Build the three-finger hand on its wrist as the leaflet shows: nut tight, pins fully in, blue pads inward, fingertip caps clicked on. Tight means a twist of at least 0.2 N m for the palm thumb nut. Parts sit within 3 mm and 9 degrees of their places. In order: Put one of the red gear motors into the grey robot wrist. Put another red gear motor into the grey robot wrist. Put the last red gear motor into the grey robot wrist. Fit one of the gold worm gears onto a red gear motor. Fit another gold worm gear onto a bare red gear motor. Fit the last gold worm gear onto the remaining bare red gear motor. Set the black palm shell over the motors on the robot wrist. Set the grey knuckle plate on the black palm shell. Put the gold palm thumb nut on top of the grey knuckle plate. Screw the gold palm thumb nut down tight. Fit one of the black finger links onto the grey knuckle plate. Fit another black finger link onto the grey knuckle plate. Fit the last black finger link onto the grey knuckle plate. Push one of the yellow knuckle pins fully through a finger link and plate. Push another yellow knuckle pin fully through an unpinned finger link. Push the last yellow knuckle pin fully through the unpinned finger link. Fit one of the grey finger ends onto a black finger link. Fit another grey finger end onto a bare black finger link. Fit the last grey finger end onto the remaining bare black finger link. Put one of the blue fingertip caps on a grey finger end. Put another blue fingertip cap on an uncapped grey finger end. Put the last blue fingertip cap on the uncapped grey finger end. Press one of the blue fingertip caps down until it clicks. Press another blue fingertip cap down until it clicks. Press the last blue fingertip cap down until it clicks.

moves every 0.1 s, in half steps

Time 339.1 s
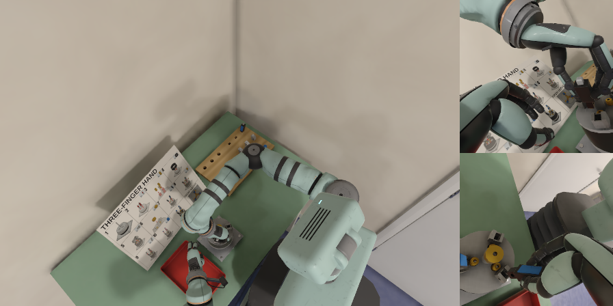C559 R486786327480598498597520486013t513527604i520553605m505552605e519730381 L470784316505586551545544422024t513479604i518442605m504442605e452734210

hold
hold
hold
hold
R504498502
hold
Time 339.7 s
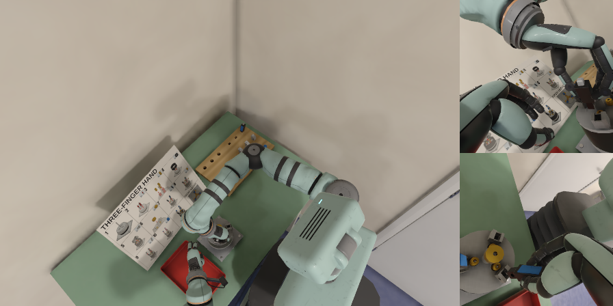C559 R486786327479598498597520486013t513527604i520553605m505552605e520730381 L470784316505586551545544422024t513479604i518442605m504442605e452734210

hold
hold
R503504501
R503510501
R503508501
R503504501
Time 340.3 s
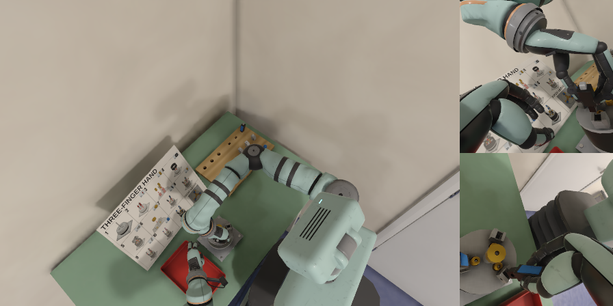C559 R486788328480598498597520486013t513527604i520553605m505552605e520731381 L470784316505586551545544422024t513479604i518442605m504442605e452734210

hold
hold
hold
R504502502498496501500
R504506502496494500500
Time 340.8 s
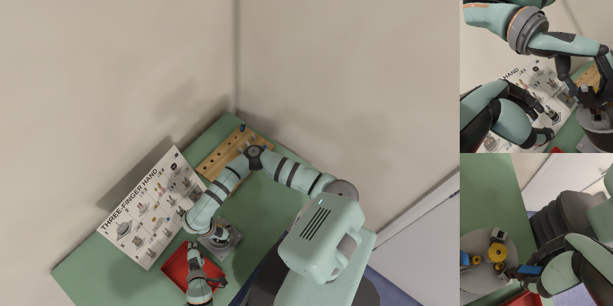C559 R486789328479598497597520487013t513527604i520553605m505552605e520732381 L470784316505586551545544422024t513479604i518442605m504442605e452734210

R504506502497494499500
R503506501498496501500
R503504501
R503502501
R507502500501500497500
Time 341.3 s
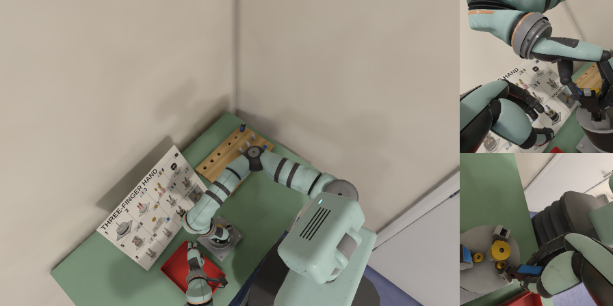C559 R486791328480598495597520489013t513527604i520553605m505552605e520734382 L470784316505586551545544422024t513479604i518442605m504442605e452734210

R507502500499500494500
R498500501498504485500
R492500503495506477500
R492500503496504479500
R493500500496504486500
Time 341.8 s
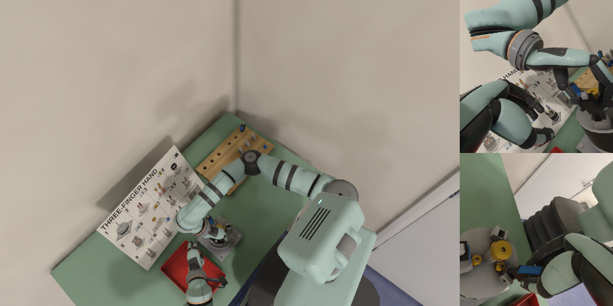C559 R485792328495600493599503486013t513527604i520553605m505552606e518734377 L470784316505586551545544422024t513479604i518442605m504442605e452734210

R496498498495502492500
R501500497494500494500
R503500505485500502500
R503502512475500506500
R505504516475500506500
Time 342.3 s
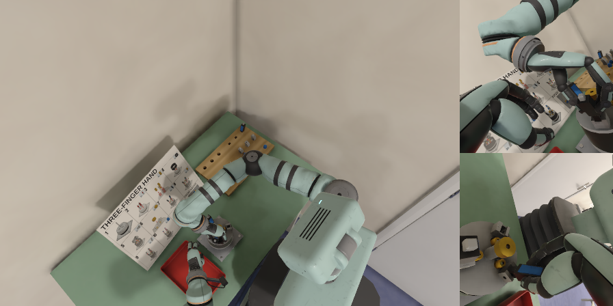C559 R484793329496598478599500485013t513527604i520553605m505552606e519737379 L470784316505586551545544422024t513479604i518442605m504442605e452734210

R504506514482500504500
R503504508489500502500
hold
hold
hold
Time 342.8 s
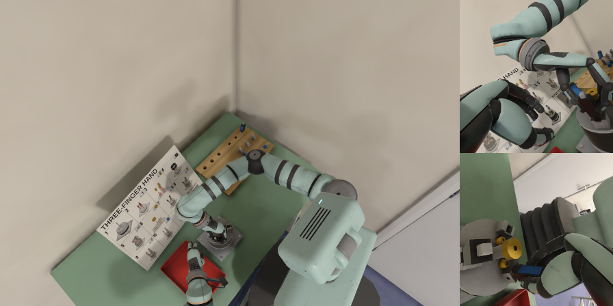C559 R484794330495596472599501485013t513527604i520553605m505552606e522741382 L470784316505586551545544422024t513479604i518442605m504442605e452734210

hold
R503500501
R503504501
R503504501
R503502501t500510497i500495499m500494497
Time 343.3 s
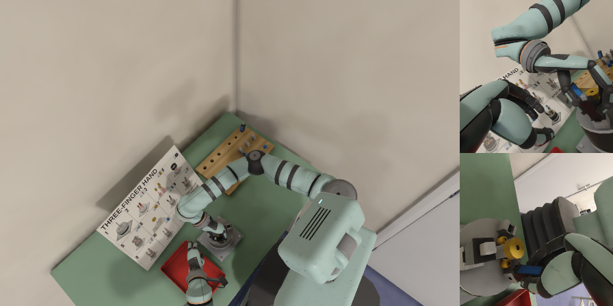C559 R484795330495596472599500485013t513527604i520553605m505552606e522741382 L470784316505586551545544422024t513479604i518442605m504442605e452734210

Rt500503499i500498499m500498499
Rt500499500i500501500m500501500
Rt500499500m500501500
Rt500499500i500502500m500502500
Rt500498500i500503500m500503500
Rt500496500i500505500m500505500
Ri500503500
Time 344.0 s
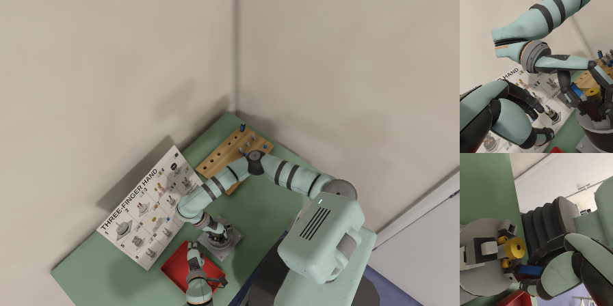C559 R484795330495596472599501485021t513523605i520557605m505556606e522742382 L470784316505586551545544422024t513479604i518442605m504442605e452734210

hold
hold
hold
hold
R503484501 L502500496501500502500
R503468501e498474504 L501502490504500502500
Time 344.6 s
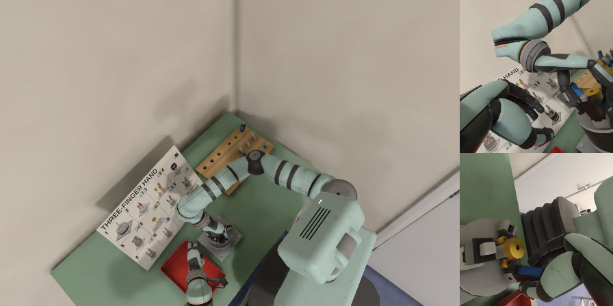C559 R484794330495596472599501485025t513521604i520558605m505559606e522741382 L470785315505586551545544422024t513479604i518442605m504442605e452734209

R504452500 L499502484505498504500
R506444501 L500506477507496507500
R513456518500504500500e513490520 L500510469511496510500
R521474534498508501500t500498500i500502500m500501500e527500535 L498510466514494510500
R527486544498516501500 L498510471510494508500
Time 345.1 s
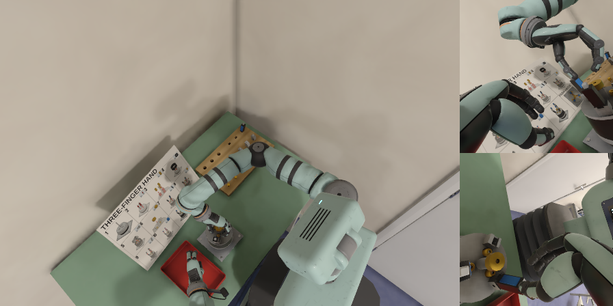C559 R486783334493596472598502482026t512520604i520558605m505559606e525735388 L468787308497581559544554428024t513479604i518442605m504442605e458739200

R531492547498526501500 L499508479507496507500
R533496550498532501500 L500504486e510502486
R532498551498536501500 L501502490502500503500e505496492
R531500549498536501500 L501500494501500502500
R531500549499536503500
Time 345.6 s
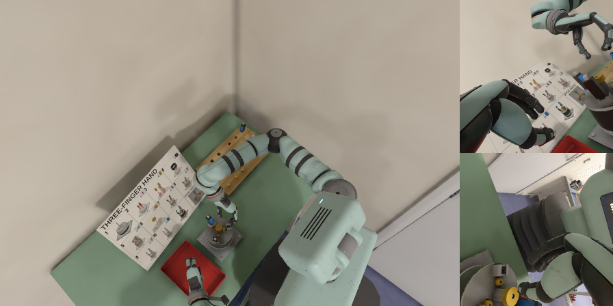C559 R494783347483595474588503453028t512519604i520560605m505560606e542736402 L467789304493578562543558431024t513479604i518442605m504442605e461740196

R528500549499536503500
R527502547499536503500
R524502546499536503500
R523502545500536504500
R522502543500536504500
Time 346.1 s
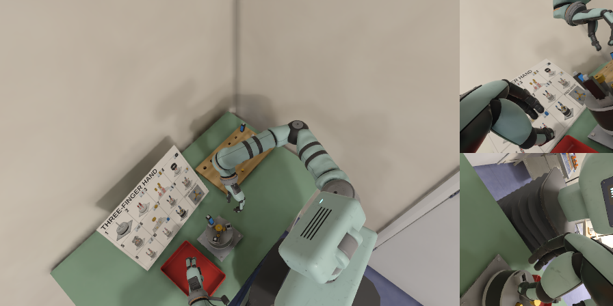C559 R500784361472594482566506425028t512519604i520560605m505560606e562737412 L467789304493578562543558431024t513479604i518442605m504442605e461740196

R522502543499536503500
R520502544499536503500
R519502542502536503500
R516502542502536503500
R516502542502536503500
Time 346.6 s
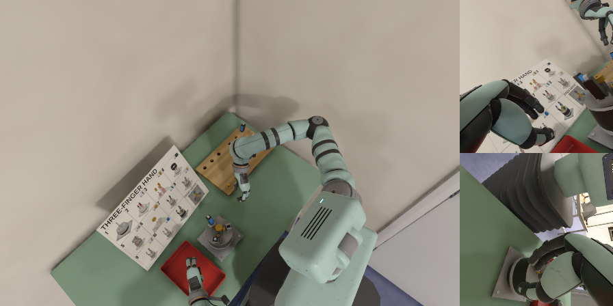C559 R505785373465593495535508407028t512519604i520560605m505560606e579735415 L467789304493579562543558431024t513479604i518442605m504442605e461740196

R515502540502536503500
R515502540502536503500
R514502541501536502500
R514502541501536502500
R513504539504536502500
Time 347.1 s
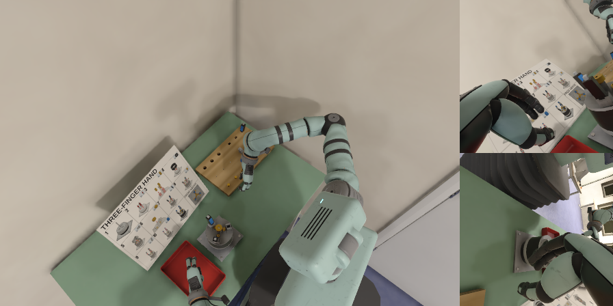C559 R509786386463593509501510400028t512519604i520560605m505560606e593731415 L467789305493579561543558431024t513479604i518442605m504442605e461740196

R511504540504538502500
R509502541504538502500
R508502540504536502500
R510502539504536502500
R508502540504536502500
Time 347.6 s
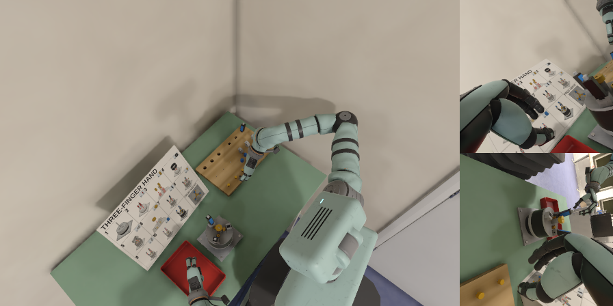C559 R511788398468591525465513407028t512519604i520560605m505560606e601727414 L467789305493579561543558431024t513479604i518442605m504442605e461740196

R508502540504536500500
R506502541504536500500
R505502542504536502500
R504504540504538502500
R506504541504538500500
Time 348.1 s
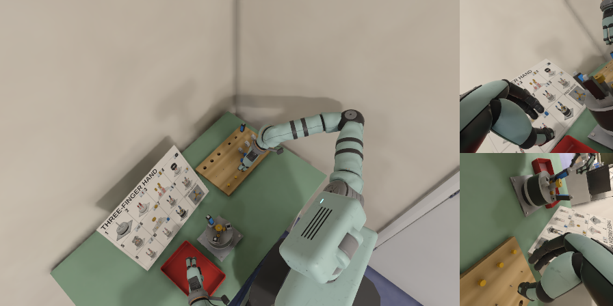C559 R513790410478590537435515425028t512519604i520560605m505560606e605724413 L467789305493579561543558431024t513479604i518442605m504442605e461740196

R505502542504536500500
R502502541504536500500e498494501
R502504541504536500500e494496501
R500504542504536500500
R500502542504538500500
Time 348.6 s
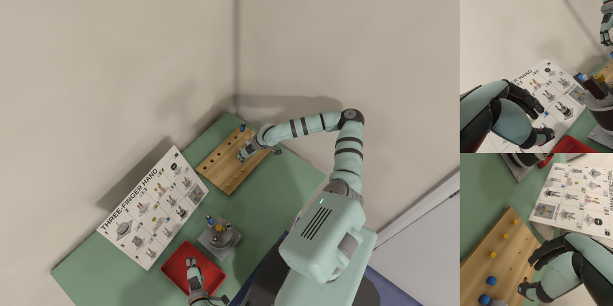C559 R514791422494589545414518453028t512519604i520560605m505560606e604723413 L467789305493579561543558431024t513479604i518442605m504442605e460740196

R501504544503538498500
R501504544503536498500
R500504545503536498500
R500504545503536498500
R499504548505538497500
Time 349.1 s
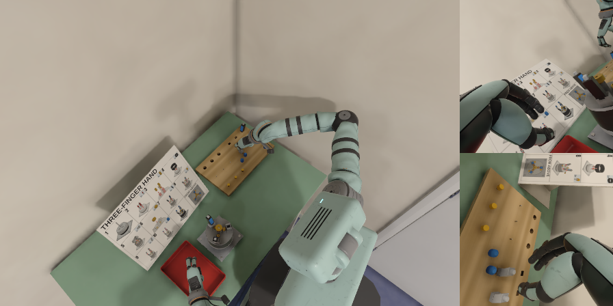C559 R514793436512588546403520487028t512519604i520560605m505560606e600726414 L467789305493579561543558431024t513479604i518442605m504442605e460740196

R498504546505538497500
R496504547503536498500
R497504549503536498500
R498506550503536498500
R497508552502536496500
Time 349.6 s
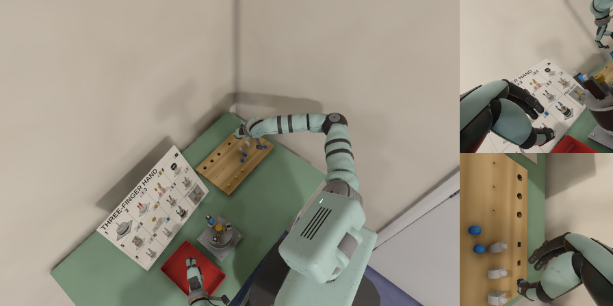C559 R514796450530586541405523522028t512519604i520560605m505560606e592732415 L467789305493579561543558431024t513479604i518442605m504442605e460740196

R495506553502536496500
R493508554502536496500
R494508555502536496500
R494510558502536496500
R495512560503530498500
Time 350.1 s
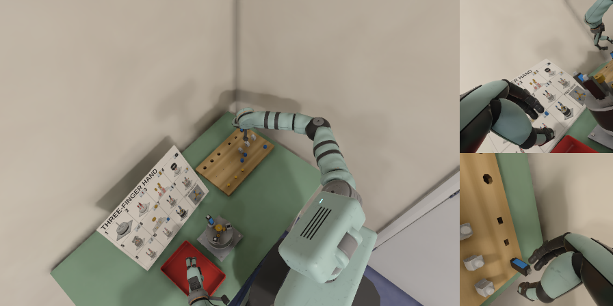C559 R513799466546584528420526554028t512519604i520560605m505560606e578738415 L467789305493579561543558431024t513479604i518442605m504442605e460740196

R494514558503522498500
R496516547502512499500
R498518534
R500510519
hold
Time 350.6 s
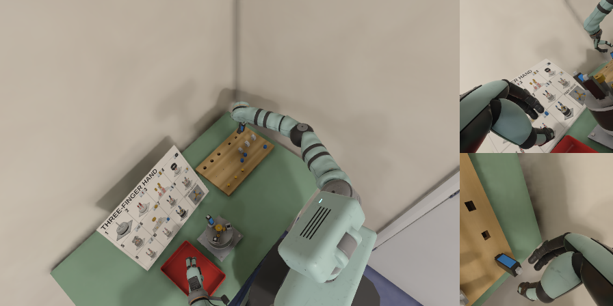C559 R511804477550584523427526563028t512519604i520560605m505560606e566743412 L467789305493579561543558431024t513479604i518442605m504442605e461740196

hold
R501496497
R501498497
R501504497
R501510497
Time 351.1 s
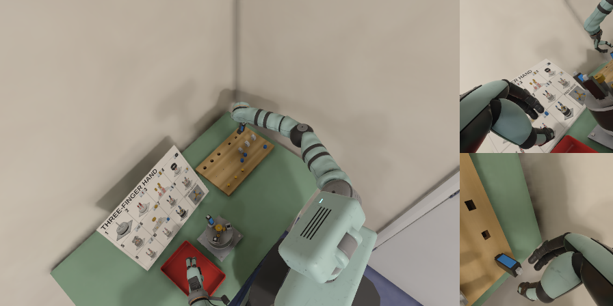C559 R511804477550584524426526562028t512519604i520560605m505560606e566743412 L467789305493579561543558431024t513479604i518442605m504442605e461740196

R502508499
R502502499
hold
hold
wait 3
R501496494
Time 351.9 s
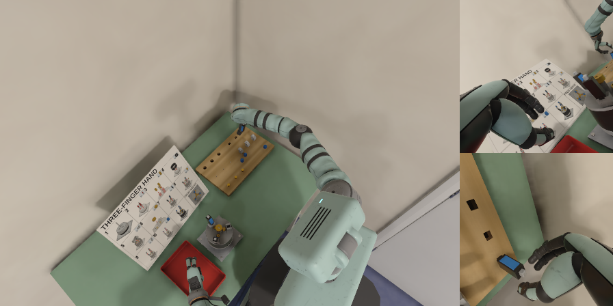C559 R511806477550584524426526562028t512519604i520560605m505560606e565744411 L467789305493579561543558431024t513479604i518442605m504442605e461740196

hold
hold
hold
R502506499
R502518499500498500500
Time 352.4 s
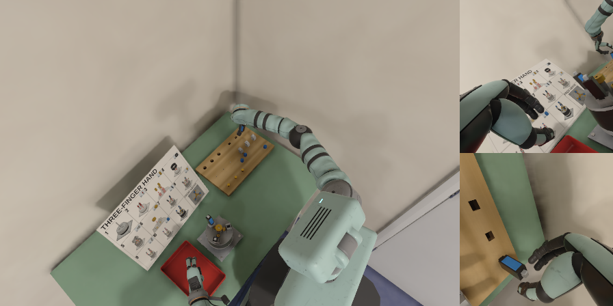C559 R511808477550584524426526562028t512519604i520560605m505560606e565744411 L467789305493579561543558431024t513479604i518442605m504442605e461740196

R502526496
R502528496
R503526498
R501524497t500503500i500497500m500498500
R501516497t501504499i500498500m500497499
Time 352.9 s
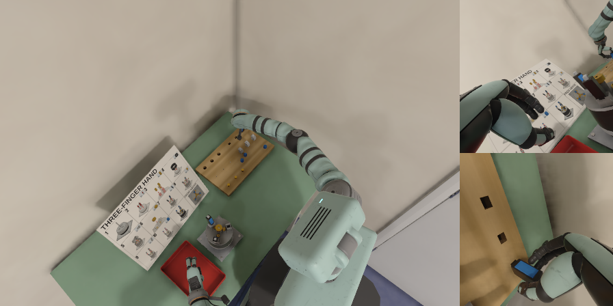C559 R511816477549584524426526562026t513520604i520559605m505559606e562749409 L467789305493579561543558431024t513479604i518442605m504442605e461740196

R501510497t500502500m500498500
R501504497t500504499i500499499m500498499
R503500498t501508499i499496499m500496499
Rt500499500i500499500m500501500
Rt500501501i500498501m500496501
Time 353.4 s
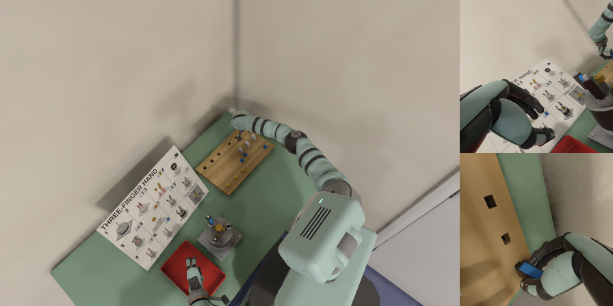C559 R511817477549584524426526562019t513524604i520556605m505556605e561750409 L467789305493579561543558431024t513479604i518442605m504442605e461740196

Rt500496501i500503501
Rm500495500
Rt500498500m500494500
Rt500505499i500496499m500498499
Rt500511498i500493499m500497498
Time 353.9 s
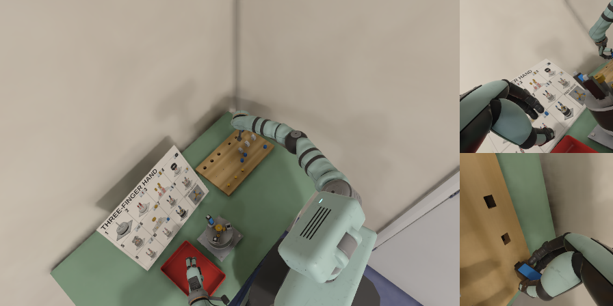C559 R511817477549584524426526562018t513523604i520556605m506551606e561750409 L467789305493579561543558431024t513479604i518442605m504442605e461740196

Rt501515496i499491498m499495497
Rm499493496
Ri499494498m499492496
Rt500511497
Rm500492497
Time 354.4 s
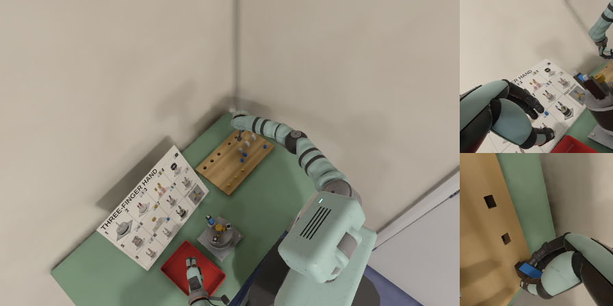C559 R511817477549584524426526562014t513526604i519554605m505551605e561750409 L467789305493579561543558431024t513479604i518442605m504442605e461740196

hold
hold
R502490499
R502482499
R502474496
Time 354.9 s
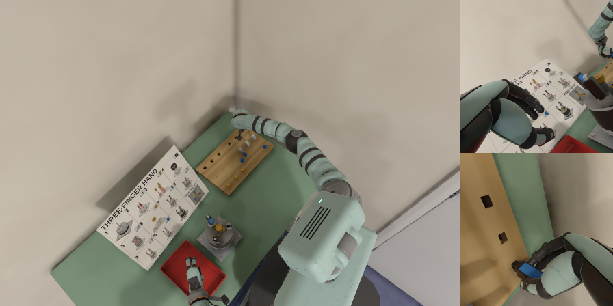C559 R511815477549584524426526562014t513526604i519554605m505551605e562749409 L467789305493579561543558431024t513479604i518442605m504442605e461740196

R501468494
R500460486
R498454471
R495454447501504497500e527470514
R491454425500510496500
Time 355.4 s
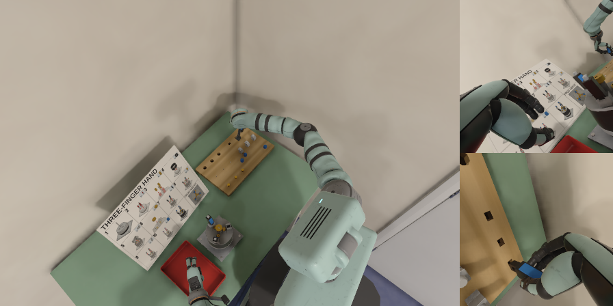C559 R510804468551583524427526563014t513526604i519554605m505551605e569743412 L468789305493579561543558431024t513479604i518442605m504442605e461740196

R489456410499512494500
R487460400499514491500
R487464395499514491500
R486468394497514492500
R486472394496516490500
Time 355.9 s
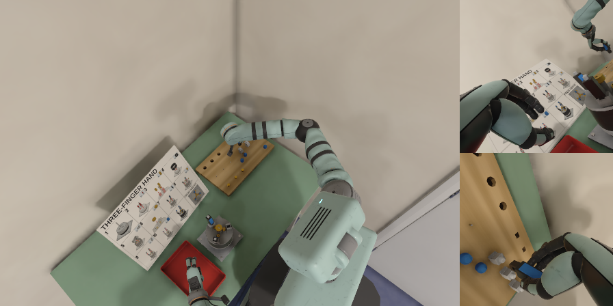C559 R507795441558580517437531572014t513526604i519554605m505551605e570738414 L467789305493579561543558431024t513479604i518442605m504442605e461740196

R486474394498518489500
R485474392498518489500
R485476392496516490500
R485478392497516492500
R485480392497516492500
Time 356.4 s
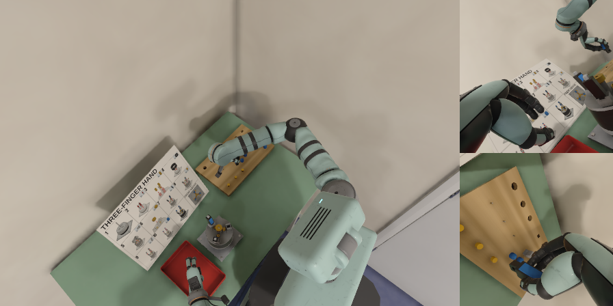C559 R503789411566575507451535580014t513526604i519554605m505551605e558733411 L467789304493579561543558431024t513479604i518442605m504442605e461740196

R486480394496518490500
R486480391496518490500
R486482391496516490500
R486484391496516490500
R486486391497516492500
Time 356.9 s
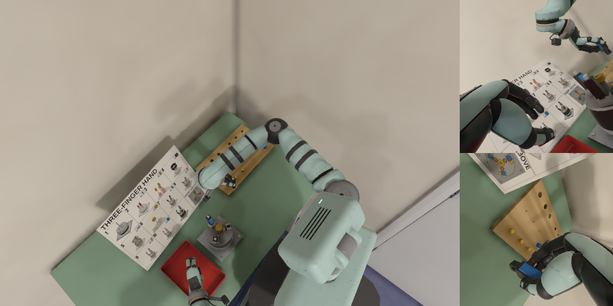C559 R499785381572569495467540585014t513526604i519554605m505551605e538721401 L467789304493579561543558431024t513479604i518442605m504442605e461740196

R486488391496516493500
R487488392496514493500
R487492395497514495500
R488496401497512495500
R491500414496508498500
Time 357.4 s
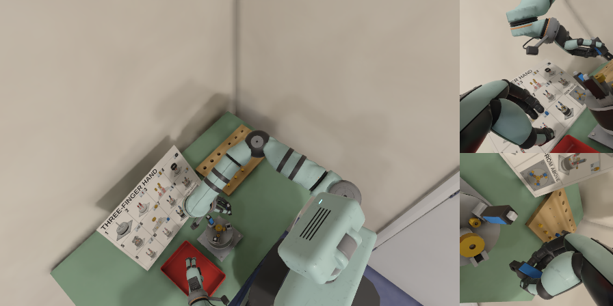C559 R495783352575565485479544587014t513526604i519554605m505551605e522714383 L467789304493579562543558431024t513479604i518442605m504442605e461740196

R494508438497504499500
R497516462
R501518483
R502516496
R503510501
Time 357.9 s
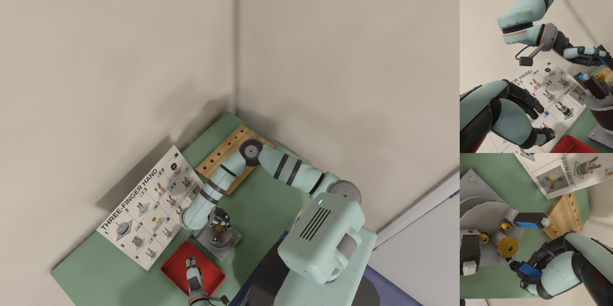C559 R494788345575565484480545587014t513526604i519554605m505551605e517716376 L467789304493579562543558431024t513479604i518442605m504442605e460740196

hold
hold
R503498498t499512497m500493498
hold
hold
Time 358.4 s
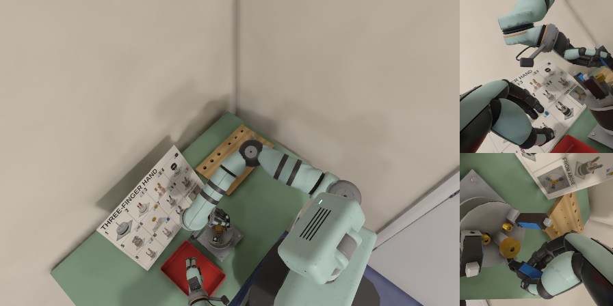C559 R494788345575565484480545587014t512526604i519554605m506552606e517717376 L467789304493579562543558431024t513479604i518442605m504442605e461740196

hold
hold
hold
R504498502
R505498504t502511496i500495499m499492496
hold
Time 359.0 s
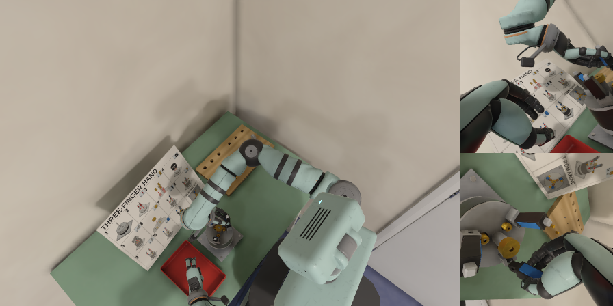C559 R494788345575565484480545587014t512526604i520554605m506552606e517717377 L467789304493578562543558431024t513479604i518442605m504442605e460740196

hold
hold
R503502501503498501500
R502506499506496501500
R502506499506496501500e496512493
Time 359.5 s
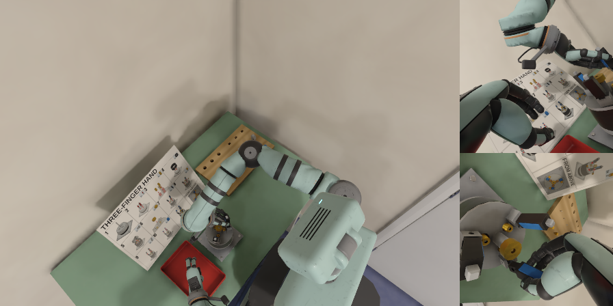C559 R494790345575565487478542588014t513526604i520554605m505551606e516717376 L467789304493579562543558431024t513479604i518442605m504442605e461740196

R501504502504498502500
R503504501
R504504502
R502502503503498501500
R500500504507498503500 L503496501
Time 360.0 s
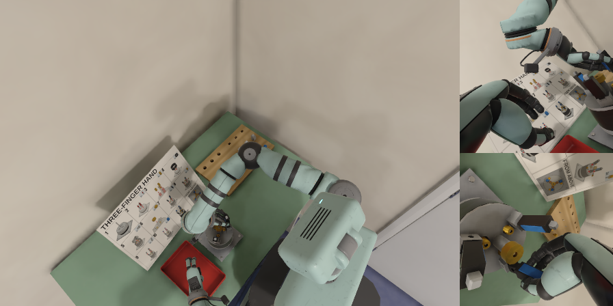C559 R494791346574566490477540589014t512526604i520553605m505551606e516719375 L467789304493579562543558431024t513479604i518442605m504442605e461740196

R503500498516496507500
R506500491524494509500e484470458
R505500490521496508500
R504498491515498505500
R501498494508498505500
